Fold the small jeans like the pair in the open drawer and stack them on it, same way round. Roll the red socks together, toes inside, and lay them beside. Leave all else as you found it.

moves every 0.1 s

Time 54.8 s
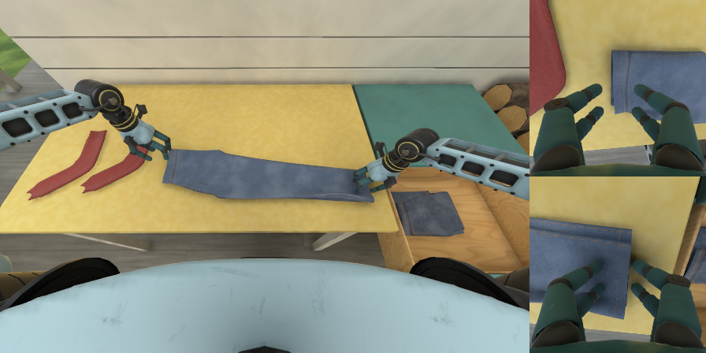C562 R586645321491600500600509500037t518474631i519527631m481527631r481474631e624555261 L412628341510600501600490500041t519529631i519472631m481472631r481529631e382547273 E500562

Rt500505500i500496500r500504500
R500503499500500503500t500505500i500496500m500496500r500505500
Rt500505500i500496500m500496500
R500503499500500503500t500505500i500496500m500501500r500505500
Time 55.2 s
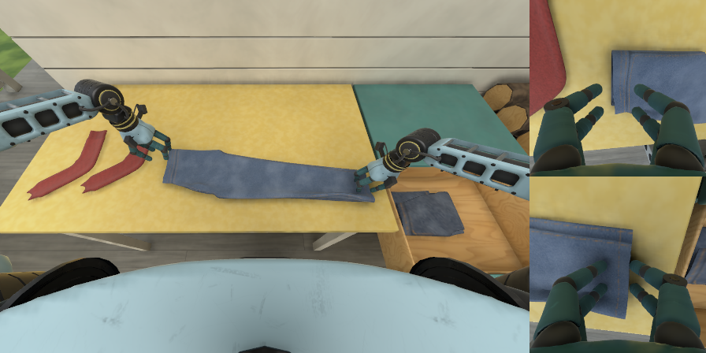C562 R586645321489599500599511500028t518479631i519523631m481525631r481477631e624555261 L412628341510599501600490500041t519529631i519472631m481472631r481529631e382547273 E500562

R501504499500500503500t500506500i500496501r500505500
R501504499500500503500t500506500i500496501r500505500
R501504499500500503500t500506500i500496501r500505500
R500504499500500503500t500506500i500495500r500505500
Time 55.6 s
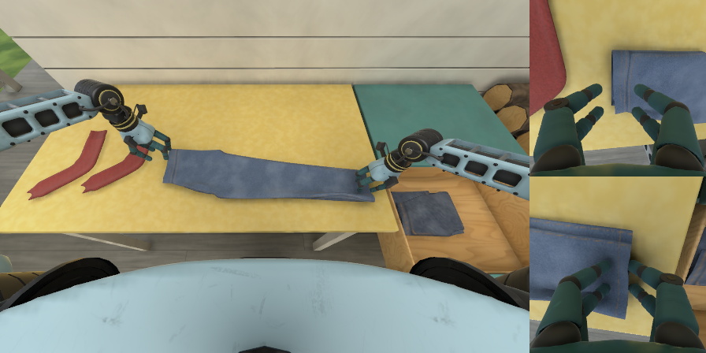C562 R586645321486599501599514500019t518484632i519520631m481524630r481482631e624555261 L412628341510599501599490500041t519529631i519472631m481472631r481529631e382547273 E500562

R500505499500500503500t500507499i500495500r500506500
R500505499500500503500t500508499i500495500r500506500
R501505499500500503500t500502499i500495500m500502501r500506499
R501505499500500503500t500501499i500495500r500506499
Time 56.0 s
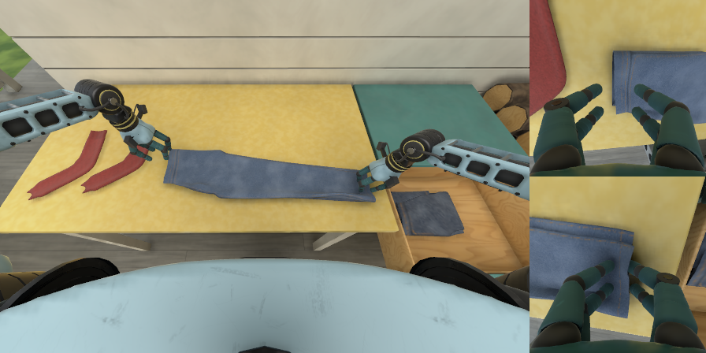C562 R586645321484599501599516500011t518488632i519516631m481525630r481487632e625555260 L412628341510599501599490500041t519529631i519472631m481472631r481529631e382548273 E500562

Ri500495499r500506499
R500505499500500502500i500494500
Rr500506500
Ri500495500r500507499
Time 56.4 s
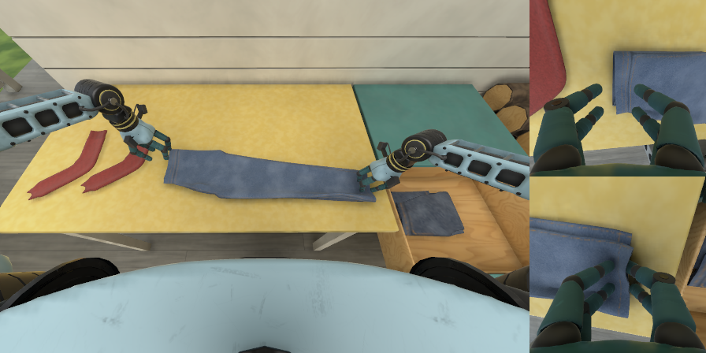C562 R586645321482598500598518500008t518488631i519512632m481525629r481488632e625555260 L412628341510599501600490500041t519529631i519472631m481472631r481529631e382548273 E500562

Ri500494500m500503502r500508499
Ri500493500r500503499
Ri500493499
Ri500492499r500502498
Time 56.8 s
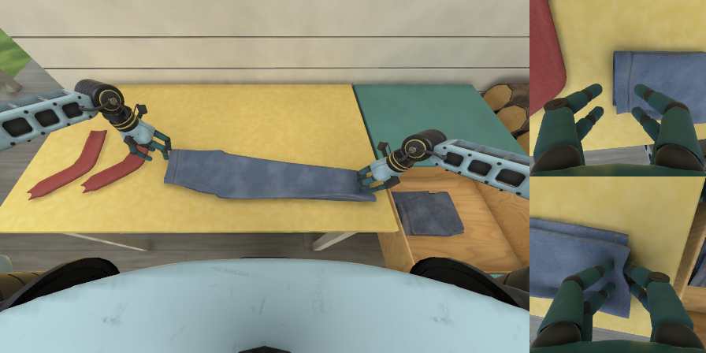C562 R586645321482598500598518500004t518488631i519508632m481525630r481489633e625555260 L412628341510599501599490500041t519529631i519472631m481472631r481529631e382548273 E500562

Ri500496498m500501501r500506498
Rt500513494i500479488m500483495r500523488
Rt500523487i500466475m500468486r500537476
R500504498t500528482i500460465m500461478r500541466
Ri500460466m500469482r500534472
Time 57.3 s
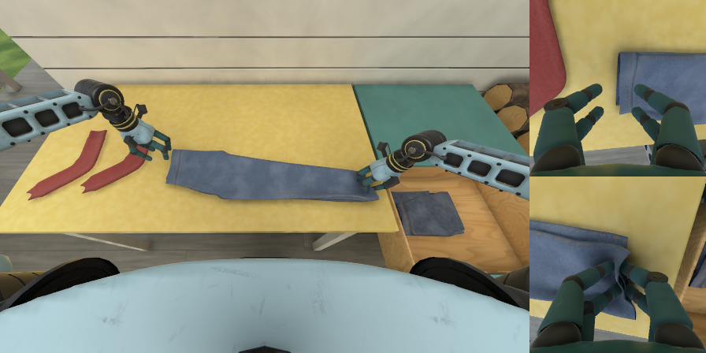C562 R586646321482598501598518500000t518490630i519505631m481515627r481499628e625555260 L412628341510599501600490500041t519529631i519472631m481472631r481529631e382547273 E500562

R500502498m500469482r500533472
R500501498
hold
R500500498t501526484
hold
R500500498
R501499498
hold
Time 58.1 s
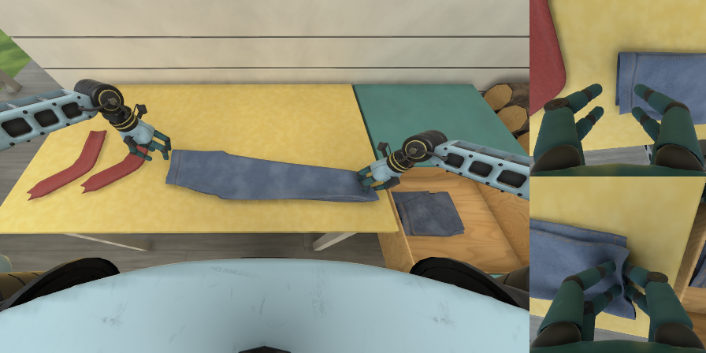C562 R586645321481598501598519500000t518491629i519505631m481515627r481499628e624555259 L412628341510600501600490500041t519529631i519472631m481472631r481529631e381547273 E500562

hold
hold
R500500499
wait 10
R500498499500499501500
R500495499500499503500
R499491499500500504500
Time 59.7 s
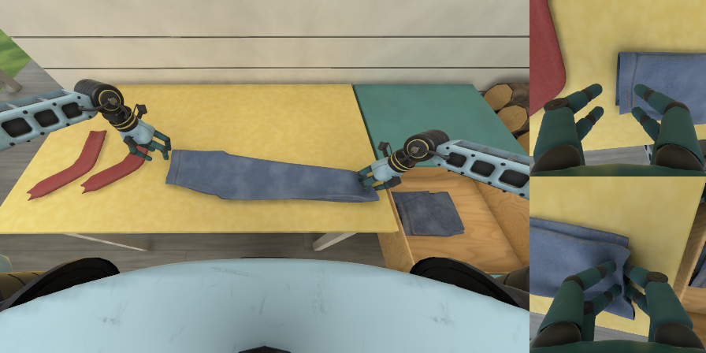C562 R586644320480598500598520501000t519492629i519505631m481515627r481499628e625555258 L412628341510600501600490500041t519529631i519472631m481472631r481529631e381547273 E500562

R499488499500500505500
R498485499500500507500
R497483499500500508500
R496481499500500509500
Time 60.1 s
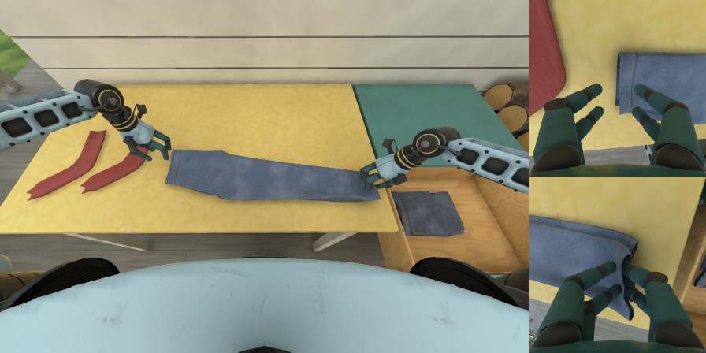C562 R585639320472596500596528500000t519492629i519505631m481515627r481499628e625554256 L412628341510600501600490500041t519529631i519472631m481472631r481529631e381547273 E500562

R494479499500500508500
R491476499
R488475499
R483473499500500500500
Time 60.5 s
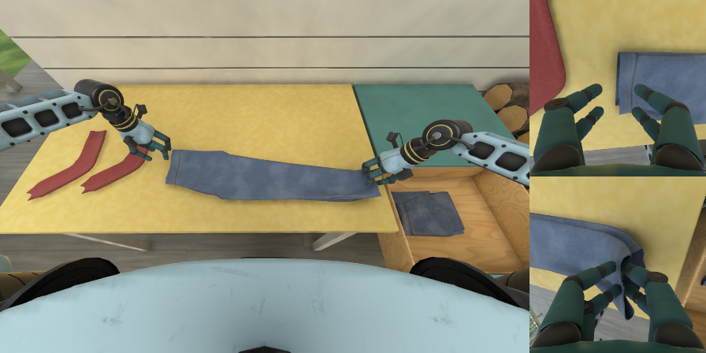C562 R581631320467594501594533500000t519492629i519505631m481515627r481499628e626552254 L412628341510600501600490500041t519529631i519472631m481472631r481529631e381547273 E500562

R479472499500500499500
R476473499500500498500
R474475499
R473479499500500497500
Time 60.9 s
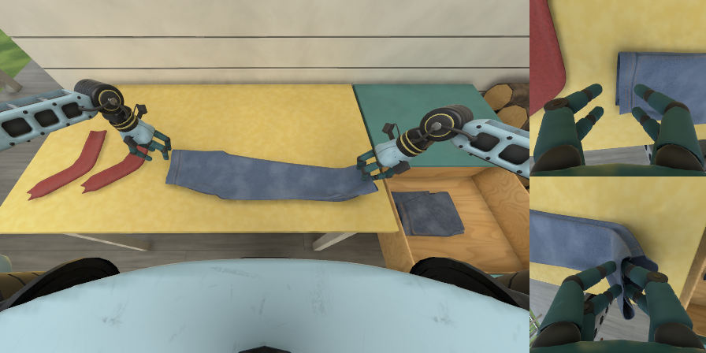C562 R574623320469595501595531500000t519492629i519505631m481515627r481499628e626551254 L412628341510600501600490500041t519529631i519472631m481472631r481529631e381547273 E500562

R473482499500500495500
R471484499500500493500
R470485499500500491500
R468486499500500490500
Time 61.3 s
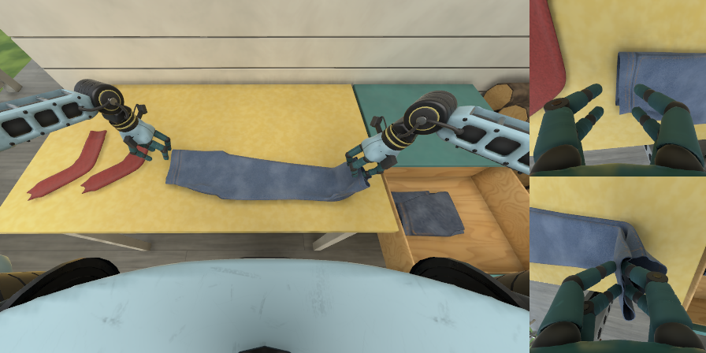C562 R565618320476597501597524500000t519492629i519505631m481515627r481499628e624551260 L412628341510600501600490500041t519529631i519472631m481472631r481529631e381547273 E500562

R467487499500500490500e486497535
R465488499500500490500
R465489499500500490500t500525485
R465491499500500489500
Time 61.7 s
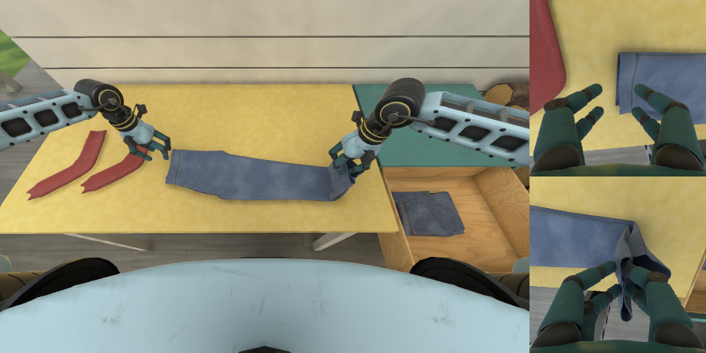C562 R554614320488599500599512500000t519492629i519505632m481515627r481499628e620550272 L412628341510600501600490500041t519529631i519472631m481472631r481529631e381547273 E500562

R465493499500500489500
R465496499500500489500
R465498499500500488500
R465501499501500487500
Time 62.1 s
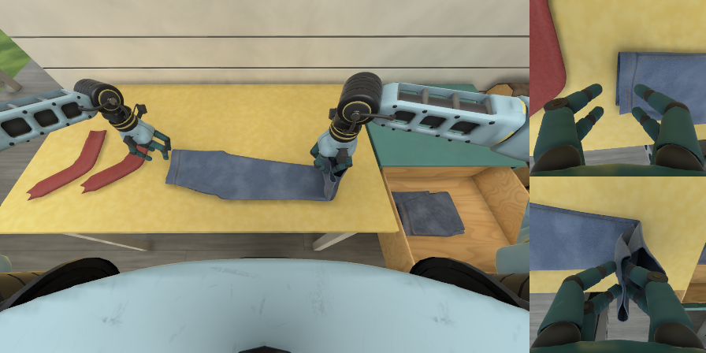C562 R541612320503600500600497500000t519492629i519506632m481516628r481499628e610550285 L412628341510600501600490500041t519529631i519472631m481472631r481529631e381547272 E500562

R465503499501500486500
R465506498501500486500
R465508499500500486500
R465510499500500486500
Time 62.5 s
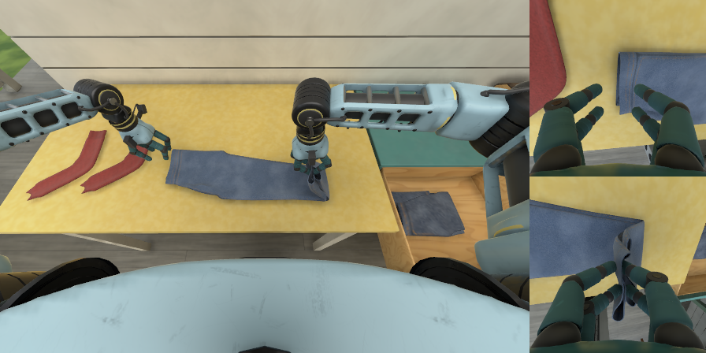C562 R530615320520598500598480500000t519492629i519506632m481516628r481500628e594550298 L412628341510600501600490500041t519529631i519472631m481472631r481529631e381547272 E500562

R466511499500500486500e443502525
R467512498500500485500
R468513498501499486500
R469514498501499486500e442503511
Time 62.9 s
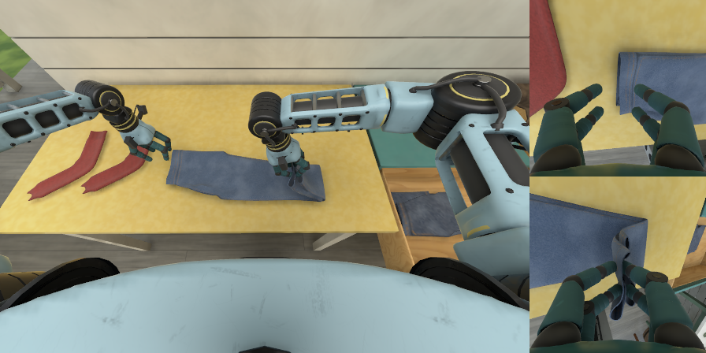C562 R519620320537593500593463500000t519492629i519506632m481516628r481500628e575552306 L412629341510600501600490500041t519529631i519472631m481472631r481529631e382548272 E500562

R471515498501499487500e442500507
R473516499501500488500e445501503
R476517499501500490500i500459465e451507499
R478518499501500491500e454506496
